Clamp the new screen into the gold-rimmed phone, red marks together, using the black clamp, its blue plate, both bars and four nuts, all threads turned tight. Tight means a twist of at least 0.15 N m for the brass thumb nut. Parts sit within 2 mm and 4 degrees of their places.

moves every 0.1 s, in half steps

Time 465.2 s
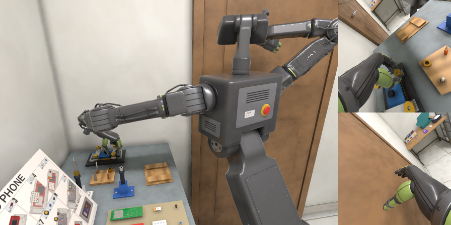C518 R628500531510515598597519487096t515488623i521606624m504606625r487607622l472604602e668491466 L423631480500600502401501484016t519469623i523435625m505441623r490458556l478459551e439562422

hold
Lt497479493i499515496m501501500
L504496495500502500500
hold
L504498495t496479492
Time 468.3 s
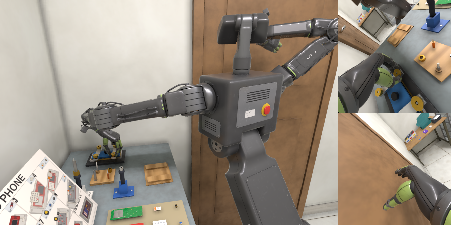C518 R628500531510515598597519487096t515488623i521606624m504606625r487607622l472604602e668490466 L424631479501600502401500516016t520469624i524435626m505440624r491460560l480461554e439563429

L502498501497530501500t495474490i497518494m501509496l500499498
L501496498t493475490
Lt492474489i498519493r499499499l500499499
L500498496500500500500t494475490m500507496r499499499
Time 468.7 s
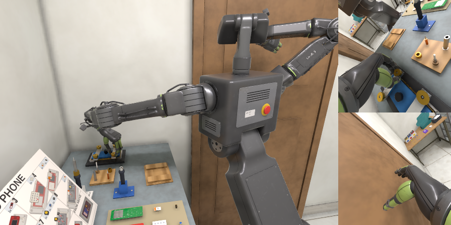C518 R628500531510515598597519487096t515488623i521606624m504606625r487607622l472604602e668490466 L424631480500600501404500529015t515468624i523435626m506441624r490459557l479460552e440563432

Lt499479492i499515495m500506497l500499499
Lt499480493i499514496m500505498r500499499
Lt504488497i498511497m500503499
L498496495t503497500i499504499m500501500
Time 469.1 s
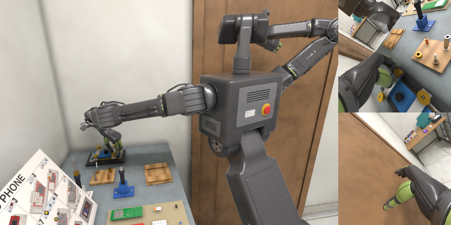C518 R629500531510515598597519487096t515488623i521606624m504606625r487607622l472604602e668490466 L424631480501600501404501529012t509465623i524435626m506442624r490458556l479459551e440563432

L498492495t503503501i499499500m500499500r500501501l500501501
L498480495t503505500i500497500m500496500
L496468494500496500500t502506500i499495500m500495500
L489466495500478500500t503507500i500495499m500492500r500501502l500500502
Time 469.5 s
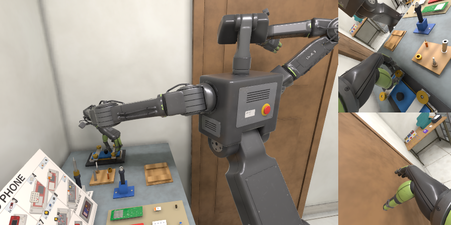C518 R628500531510515598597519487096t515488623i521606624m504606625r487607622l472604602e668490466 L423627479501600501404501527023t511471623i523430626m506437624r490459557l478460552e439562431

L484474497502458501500t503506501i500497500m500492501
L479482497502444501500i500500499m500495501r500500505l501501505e495486464
L480486495500436500500t502502501i500501500r500500504l500500503
L479488497500434500500r500501503l500500503
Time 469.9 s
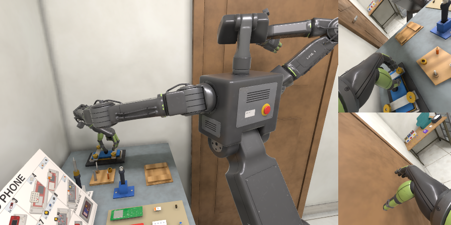C518 R628500531510515598597519487096t515488623i521606624m504606625r487607622l472604602e668490466 L418623478500600501401500484032t514477624i524429625m506430625r490460562l478460557e438560424

L482492496500434500500r500500502
L484494497500434500500r500500502l500500502
L484494497500434500500r500500502
L484494497502434501500r500500502l501500501
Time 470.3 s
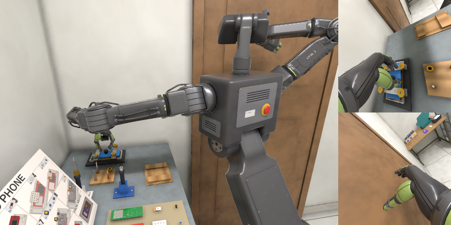C518 R628500531510515598597519487096t515488623i521606624m504606625r487607622l472604602e668490466 L415622478500600500417500444032t515477625i524429626m506430625r490460565l478460559e439558412

L484494497502434501500l501501501
L486496498500434500500
L486496498500434500500
L484496497500434500500
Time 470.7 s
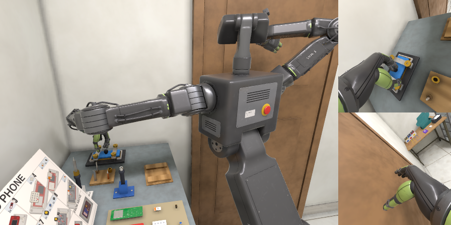C518 R628500530510515598597519487096t515488623i521606624m504606625r487607622l472604602e668490466 L411622477499600500455500411032t515477625i524429626m506430625r490460566l479461560e441555400

L484498497500434500500
L481498498499434502500
L481500498499432502500
L478502499500434500500
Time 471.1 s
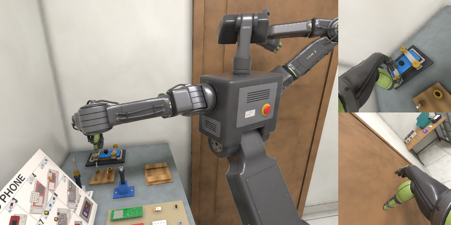C518 R628500530510515598597519487096t515488623i521606624m504606625r487607622l472604602e668490466 L406622476499600500509500400032t515477625i524429626m506430625r490460566l479461560e443551392

L478504499502438501500
L482506500502450501500
L485508499500462500500
L489512499500478500500
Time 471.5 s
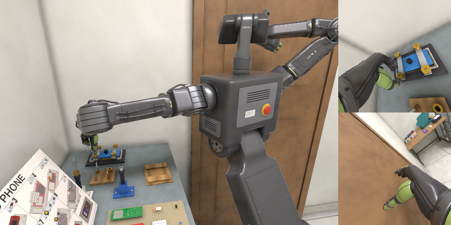C518 R628500530510515598597519487096t515488623i521606624m504606625r487607622l472604602e668490466 L402624476499600500542501409032t515477625i524429626m506430625r490460566l479461560e444551390

L497514501
L500510500
hold
hold
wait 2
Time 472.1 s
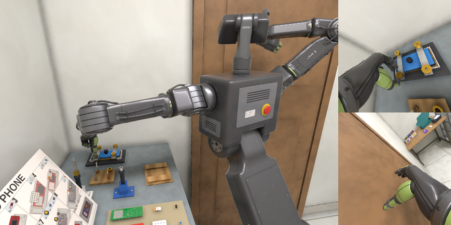C518 R628500530510515598597519487096t515488623i521606624m504606625r487607622l472604602e668490466 L402626476499600500543501410032t515477625i524429626m506430625r490460566l479461560e444551390

L503510499t500499500i500501500
L503520499
L503522499
L502516501
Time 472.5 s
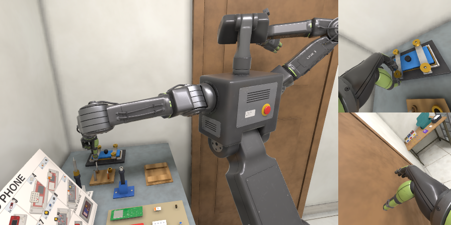C518 R628500530510515598597519487096t515488623i521606624m504606625r487607622l472604602e668490466 L402629475499600500543501410031t515476625i524430626m506430625r490460566l479461560e443552391

L502508501
hold
hold
Lt500494500i500506500m500505500
hold
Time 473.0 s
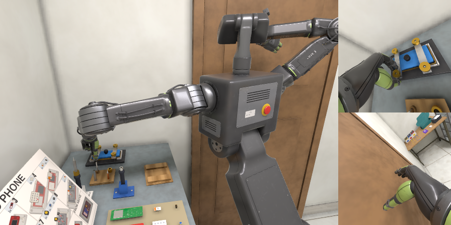C518 R628500530510515598597519487096t515488623i521606624m504606625r487607622l472604602e668490466 L402630475499600500543501410028t515474625i524432626m506431625r490460566l479461560e443552391

Lt500494500i500506500m500505500
Lt500500499i500501500m500505500
Lt500495498i500504499m500502499
Lt501485495i499508497m500506497r500499498l500499498
Lt502480494i498510497m500508496r500500497l501500497
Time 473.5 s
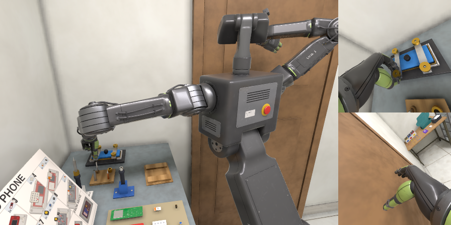C518 R628500530510515598597519487096t515488623i521606624m504606625r487607622l472604602e668490466 L402631475499600500543501410019t515470624i524436625m506436625r490460565l479461558e443552392

Lt502482495r500500497l501500497
Lt502482495r500500497l501500497
Li499510497r500500497
L499498502498502499500t501482494m499508497r500500497l500500498
